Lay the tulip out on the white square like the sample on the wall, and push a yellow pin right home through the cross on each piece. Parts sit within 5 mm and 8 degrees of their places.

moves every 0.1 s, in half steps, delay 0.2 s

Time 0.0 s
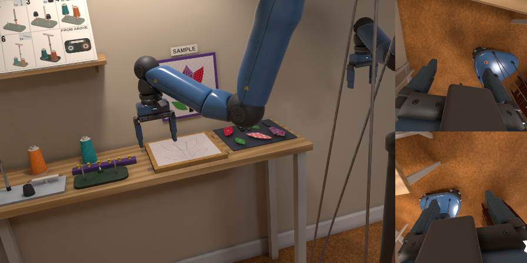C521 R661605623500600500596500528094e658562544 L462605517500600500596500528094e527572479

hold
B501500500
B505499500
R500500500 B510497500
B515495500
B519494500
B523493499
B526492499
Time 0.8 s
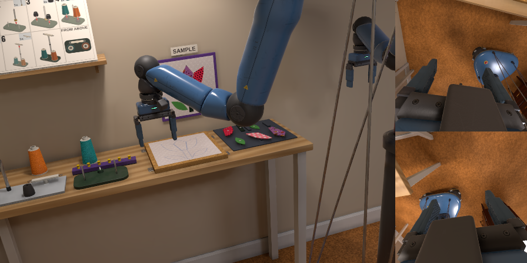C521 R661605626500600501596500528094e658562548 L462605521500600500596500528094e527572483

B529492499
B532491500
B534490500
B535490499
B535490499
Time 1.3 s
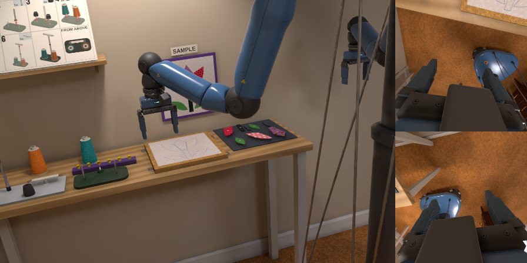C521 R662605642500600500596500528094e659562564 L462605537500600500596500528094e527572499

B535489499
B534489500
L501498497 B533490500
B531491499
B528492499
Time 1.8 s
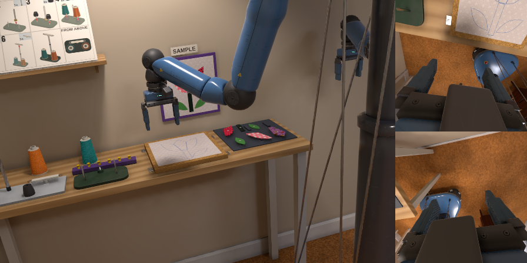C521 R662605662500600500596500528094e659562584 L462606558500600500596500528094e527572519

B525493500
B522494500
B518495499
B513496499
B508497500
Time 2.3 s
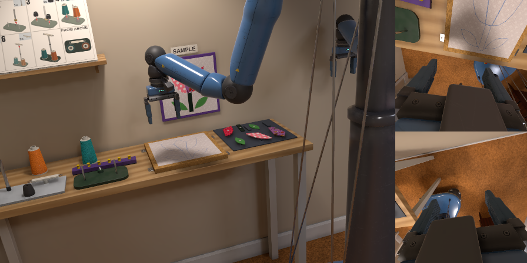C521 R662606678500600500596500528094e659562599 L462606574500600500596500528094e527572535

hold
hold
hold
hold
hold
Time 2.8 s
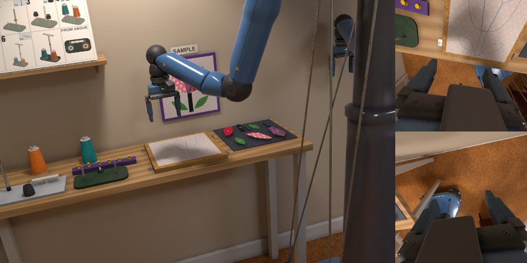C521 R663606682500600500596500528094e659562603 L463605578500600500596500528094e527572539

hold
hold
hold
hold
hold
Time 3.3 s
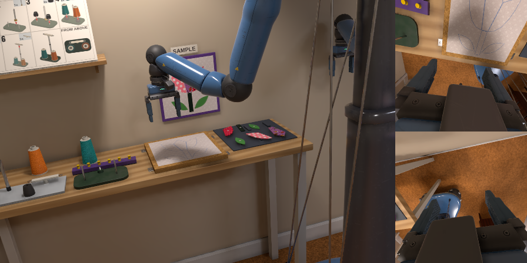C521 R663605682500600500596500528094e659562603 L462605578500600500596500528094e527572539

R500506500e500508500 L500508500e500508500
R500522500e500522500 L500522500e500522500
R500538500e500536500 L500538500e502536499
R500548500e499542498 L500546500e502542499
R500550500e499542498 L500550500e502542499
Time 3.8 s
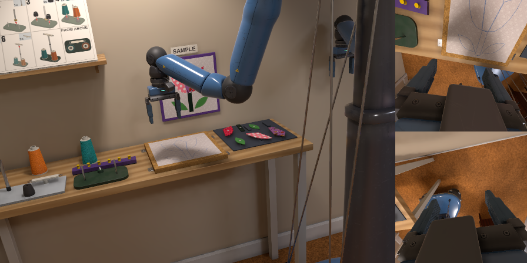C521 R663608682500600500596500528094e659564603 L462608578500600500596500528094e528574539

R500542500e500540500 L500542500e502540499
R500532500e500540500 L502532499e498540501
R500516500e501530502 L502516499e496530502
hold
hold
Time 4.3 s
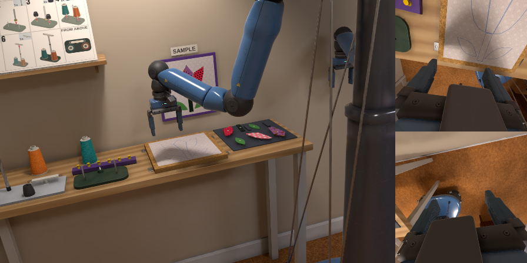C521 R663620682500600500596500528094e659576603 L462620578500600500596500528094e528586539

hold
hold
L512504514500500500460
L528506533500500500460
L547508552500502500460
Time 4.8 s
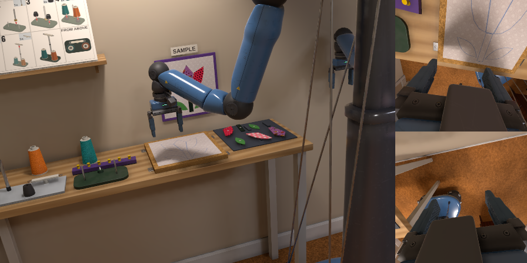C521 R663620682500600500596500528094e659577603 L463620578500600500596500528094e528587539

L563510569
L569512577500502500460
L572512577500504500463
L572512577
L570510578502504499500
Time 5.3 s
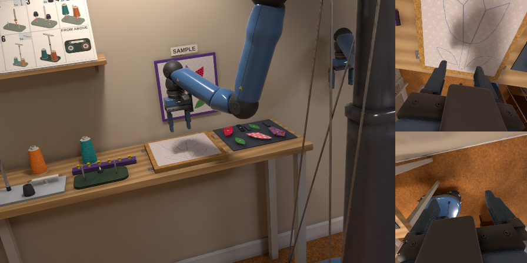C521 R663620682500600500596500528094e659577603 L476623593499600500596501526050e533588542

L568510577
L569512577502504499500
L570512578
L571510580502504499500
L570510578
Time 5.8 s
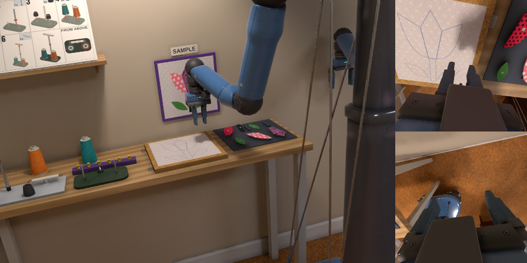C521 R663620682500600500596500528094e659577603 L495626614499600500597501523027e537587549

L570512578500504500500
L569512577500504500500
L570510578501504497500
L570512578501504497500
L569516577502504499500
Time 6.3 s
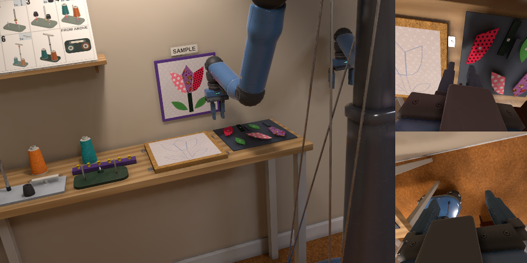C521 R663620682500600500596500528094e659577603 L515630636499600499598501520027e541583562

L567528571
L558540564502502499500
L543540548
L527532531
L512518514
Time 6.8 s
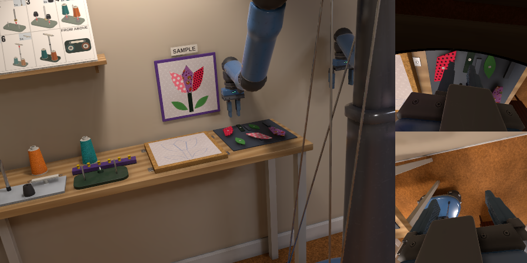C521 R663620682500600500596500528094e659577603 L533637656500600499599500517027e545574578

hold
hold
hold
L497512499
L498526501
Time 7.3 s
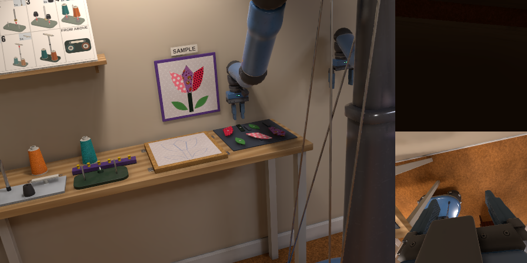C521 R663620682500600500596500528094e659577603 L537641661500600500599500517027e546571582

L498536501500502500500
L497538499
L497530499
L500520500
L500508500
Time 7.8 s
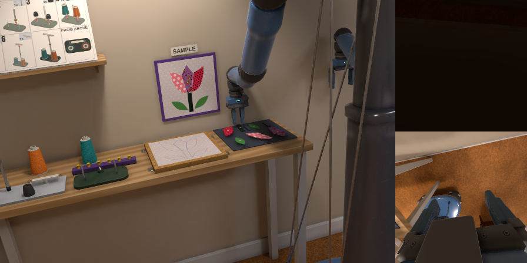C521 R663620682500600500596500528094e659577603 L536649661500600500599500516027e546568585

hold
hold
hold
L500500500500500500495
hold
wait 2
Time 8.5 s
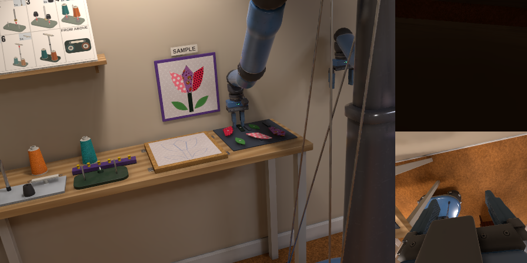C521 R663620682500600500596500528094e659577603 L536651661500600500599500516027e546568585

L502498499500500500495
hold
L499500498500500500495
hold
L499490498
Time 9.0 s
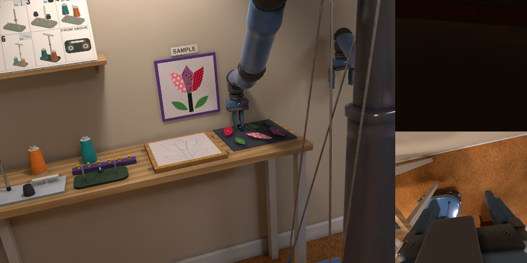C521 R663620682500600500596500528094e659577603 L537651661500600500599500516019e546568585

L499470498
L489454488
L471442466500498500500
L453450445500496500500
L439474430498496501500
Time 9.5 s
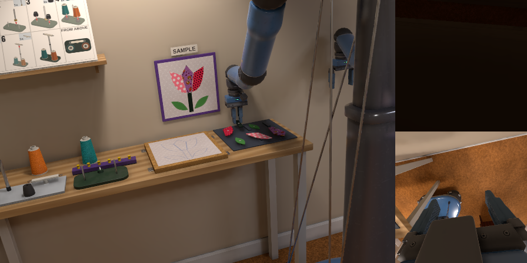C521 R663621682500600500596500528094e659577603 L535644659500600500599500516019e546571582

L431494423498496501500
L429500420
L431502421498496501500
L431502421498496501500
L430500422500496500500
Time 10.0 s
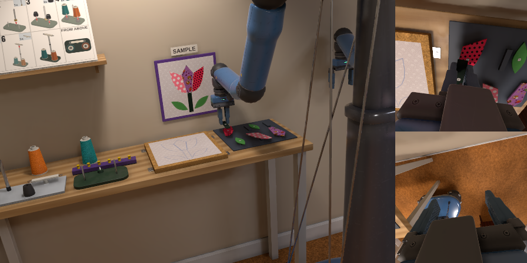C521 R663620682500600500596500528094e659577603 L517638639500600501598500519019e541582564

L431500423500496500500
L431500423498496501500
L431500423498496501500
L432500423500496500500
L432500423500496500500
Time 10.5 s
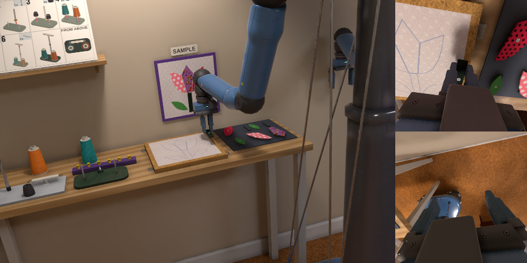C521 R663620682500600500596500528094e659577603 L498639618500600500597500523019e539587550

L431502423498496501500
L433504424498496501500
L445512438
L463522460
L481520481
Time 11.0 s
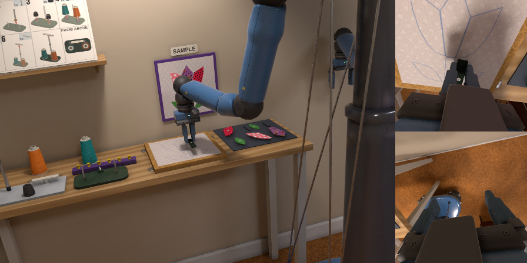C521 R663620682500600500596500528094e659577603 L480639597501600500596499527019e536589542

L495510494
hold
hold
hold
L499510498500498500500
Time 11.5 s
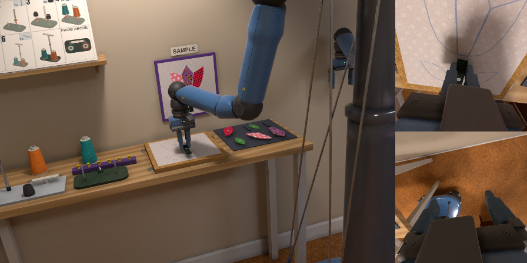C521 R663620682500600500596500528094e659577603 L476643593500600500596500527019e535589540

L501522497
L501522497
L500516500
L500508500
hold
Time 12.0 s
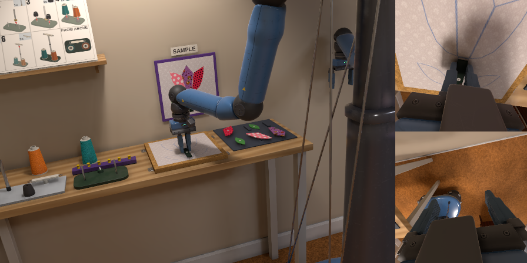C521 R663620682500600500596500528094e659577603 L476647593500600500596500527019e536589540

L500500500
hold
L500500500500500500524
hold
hold
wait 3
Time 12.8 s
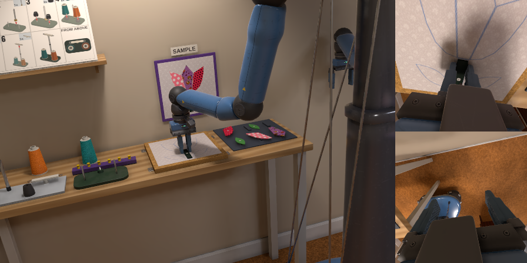C521 R663620682500600500596500528094e659577603 L476648593500600500596500527029e535589540

L502496499
L503480501
L510462502
L534448509
L562448519
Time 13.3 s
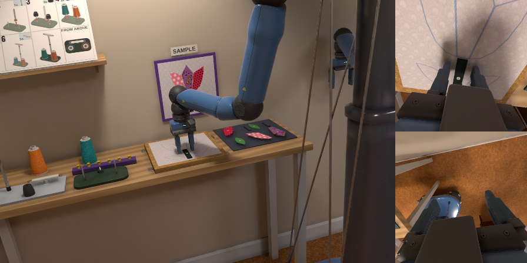C521 R663620682500600500596500528094e659577603 L476646593500600500596500527043e536589540

L585466525500502500500
L599488530500504500500
L602498530
L600500531500502500500
L602502530
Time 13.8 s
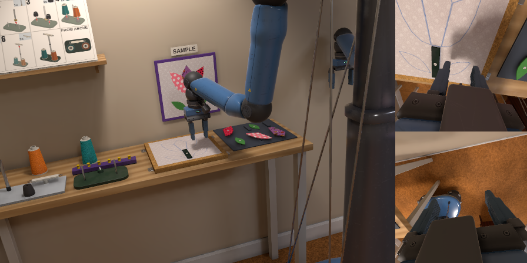C521 R663620682500600500596500528094e659577603 L494636599500600500597500526043e543591537

L602502530501504497500
L600502531
L594506530
L573514523500502500500
L546518514
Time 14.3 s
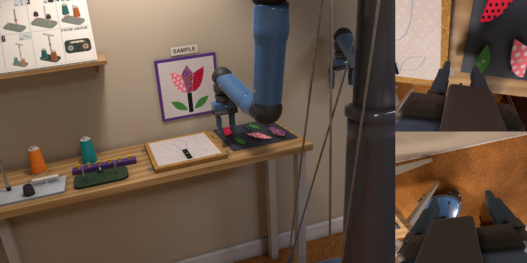C521 R663620682500600500596500528094e659577603 L522636607500600500597500524043e550592533

L522512507
L505504502
hold
hold
L500510500
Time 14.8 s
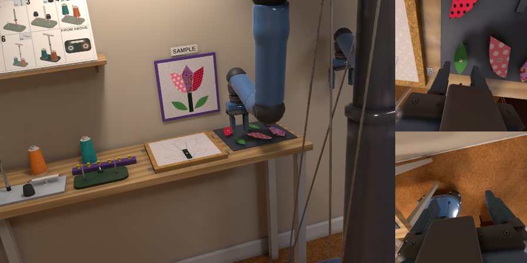C521 R663620682500600500596500528094e659577603 L533639611499600500597501523043e551592534

L500522500
L500534500
L500540500
L499534498
L499524498
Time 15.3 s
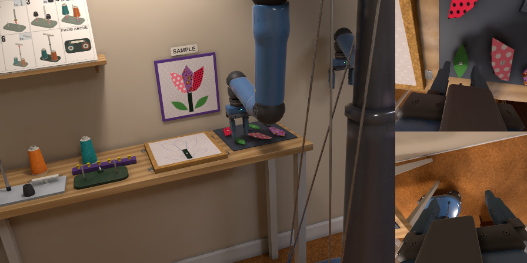C521 R663620682500600500596500528094e659577603 L533643611500600500597500523043e551592533

L500512500502500499500
L500502500
hold
hold
L500500500500500500495
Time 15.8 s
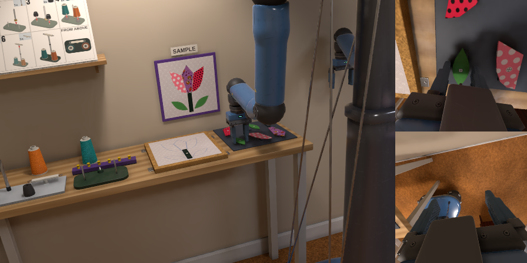C521 R663620682500600500596500528094e659577603 L533649611500600500597500523043e551592533

hold
hold
hold
L500498500500500500495
hold
L500500500500500500495
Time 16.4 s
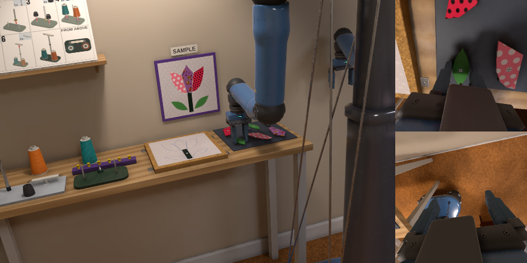C521 R663620682500600500596500528094e659577603 L533649611500600500597500523033e551592533

hold
L499496498
L496480497500502500500
L490462494500506500500
L466454482500526500500
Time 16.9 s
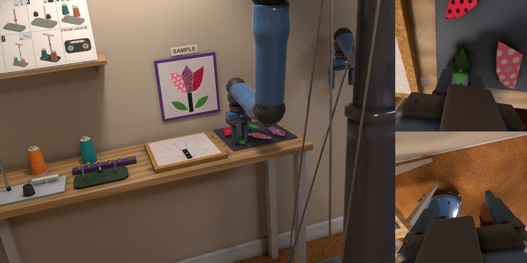C521 R663620682500600500596500528094e659577603 L533648610500600500597500522033e551592533

L440456468500548500500
L420472459498560501500
L409490455498564501500
L405500453498566501500
L407502452499566503500
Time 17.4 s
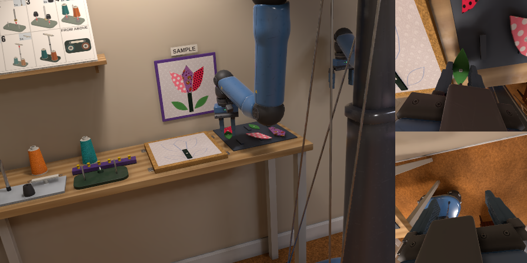C521 R663620682500600500596500528094e659577603 L518638603501600500599500485033e550592531

L408504453501566502500
L414508457501562502500
L436516468499542503500
L463524481499520503500
L484518490498508501500
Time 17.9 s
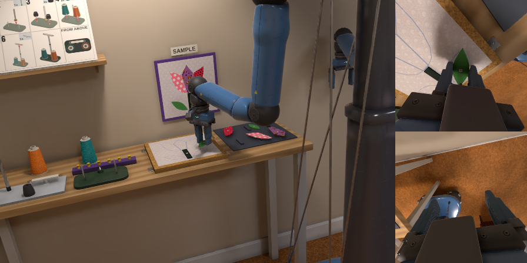C521 R663620682500600500596500528094e659577603 L494640591501600501574500433033e547592531

L495506498
hold
hold
L502510499
L502522499500498500500
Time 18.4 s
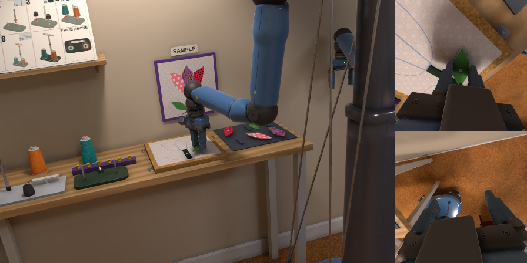C521 R663620682500600500596500528094e659577603 L491643589500600500570500428033e546592532

L500524500
L498516501
L500508500
hold
hold
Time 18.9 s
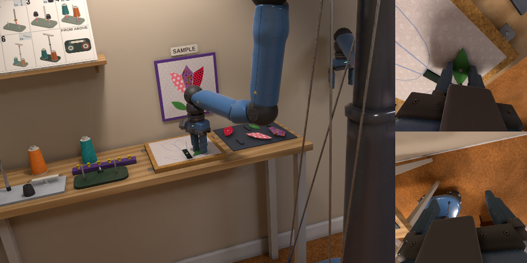C521 R663620682500600500596500528094e659577603 L491648589500600500570500429033e546592531

L499500498500500500510
L499500498500500500507
hold
hold
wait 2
L503490501
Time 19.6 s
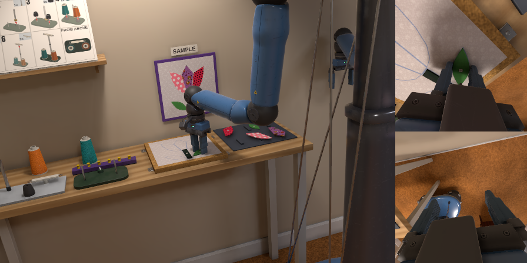C521 R663620682500600500596500528094e659577603 L491648589500600500570500429040e546592531

L504470503
L515454515500492500500
L534446534500478500500
L554456551500466500500
L566478562500456500500
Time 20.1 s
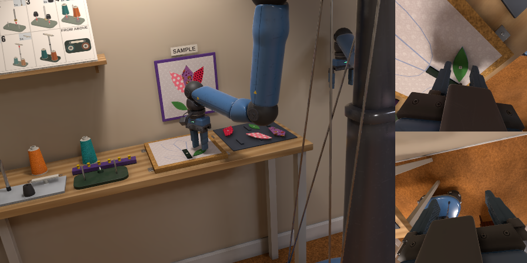C521 R663620682500600500596500528094e659577603 L492642591500600500572500431040e546592532

L574494568500450500500
L576498571502450499500
L574500572501450497500
L574500572501448497500
L574500572502448499500
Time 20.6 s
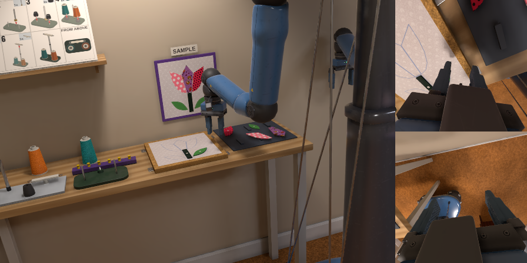C521 R663620682500600500596500528094e659577603 L510636607499600500594501465040e546591537

L576500571502448499500
L576500571500448500500
L576500571500448500500
L576500571502450499500
L574500572501450497500
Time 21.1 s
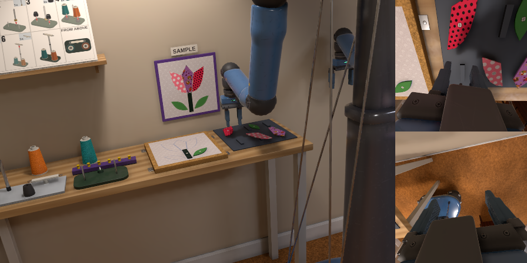C521 R663620682500600500596500528094e659577603 L531636627499600500599501514040e548588550

L573502570501450497500
L572506568502456499500
L558514555502468499500
L536522535502482499500
L517522516
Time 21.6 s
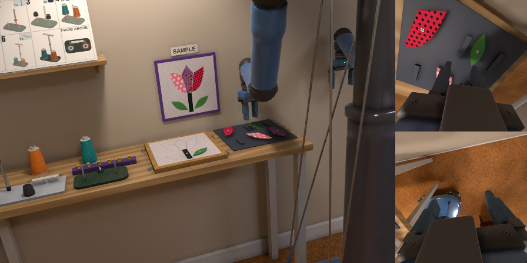C521 R663620682500600500596500528094e659577603 L551637647500600500583500556040e553581567

L505512504500498500500
L500502500
hold
hold
L500512500
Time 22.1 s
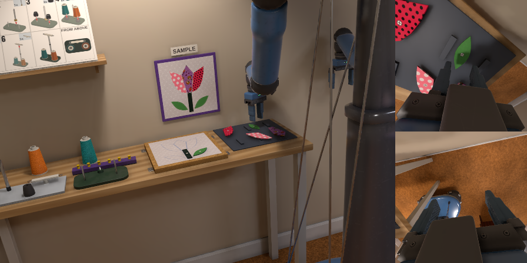C521 R663620682500600500596500528094e659577603 L556641652500600500578500563040e555578572

L500526500
L500534500502500499500
L500538500
L500532500
L500520500
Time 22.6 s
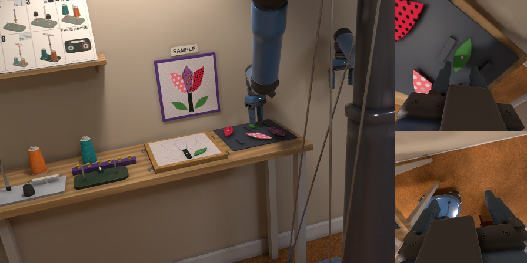C521 R663620682500600500596500528094e659577603 L557646652500600500578500563040e555578572

L500510500
hold
hold
hold
L499498498500500500495
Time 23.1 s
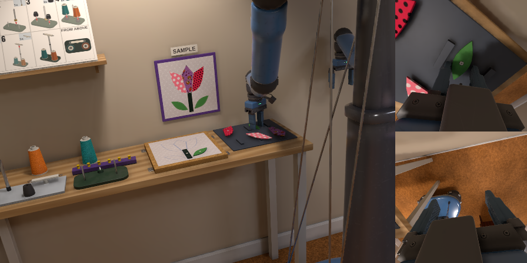C521 R663620682500600500596500528094e659577603 L556651652500600501578500563040e555578573

hold
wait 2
L500500500500500500495
hold
L500500500500500500495
hold
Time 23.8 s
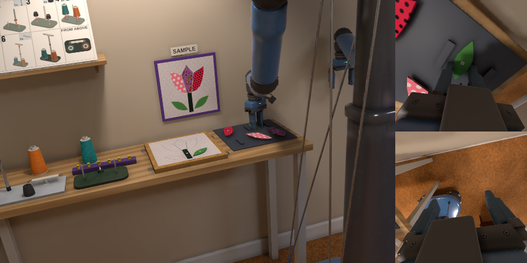C521 R663620682500600500596500528094e659577603 L556651652500600501578500563033e554578573

L500490500
L499472498
L487454489500496500500
L467442472500492500500
L446450456500488500500
L429474442498482501500
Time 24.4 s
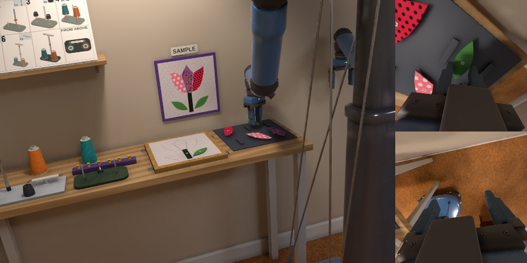C521 R663621682500600500596500528094e659577603 L554643650500600501576499564033e554579571

L421494435498478501500
L420500433500478500500
L421500435500480500500
L421500435498480501500
L421502435498478501500
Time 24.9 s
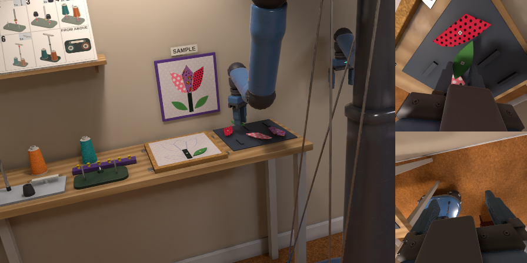C521 R663620682500600500596500528094e659577603 L535638634500600501564499577033e548586556

L421502435498478501500
L421500435500478500500
L421500435500478500500
L421500435498478501500
L419500436498480501500
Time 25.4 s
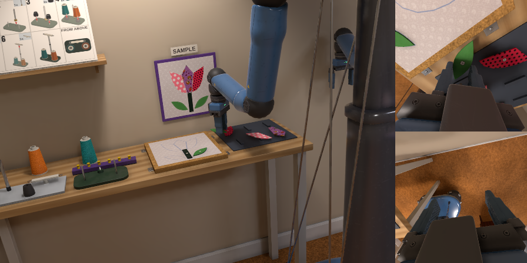C521 R663620682500600500596500528094e659577603 L513639616501600501547499588033e545589544

L421500435498480501500
L421500435499478503500
L421500435501478502500
L421500435500478500500
L422502437498480501500
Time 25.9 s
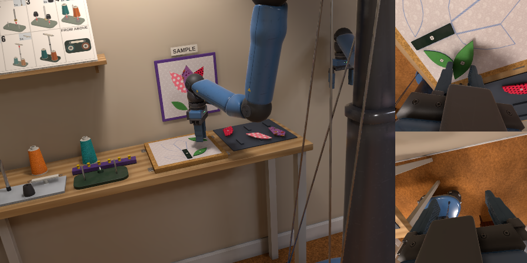C521 R663620682500600500596500528094e659577603 L491639598500600501528499596033e542590538

L423506439498484501500
L436512450498488501500
L458520468
L480520483
L495510494501500502500
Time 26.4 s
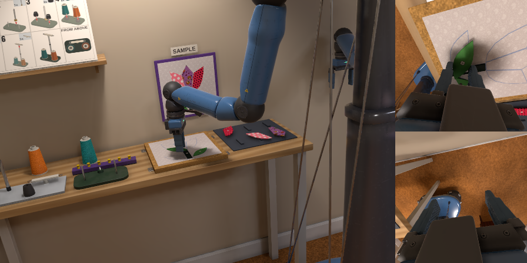C521 R663620682500600500596500528094e659577603 L472641583501600500513500599033e536590536

hold
hold
hold
L498510501500502500500
L496520502500504500500
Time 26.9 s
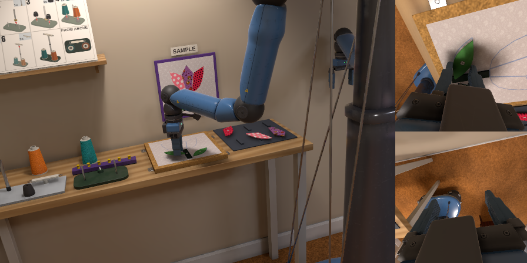C521 R663620682500600500596500528094e659577603 L470643581500600500513500599033e536590536

L498520501
L500516500
hold
L500502500
hold
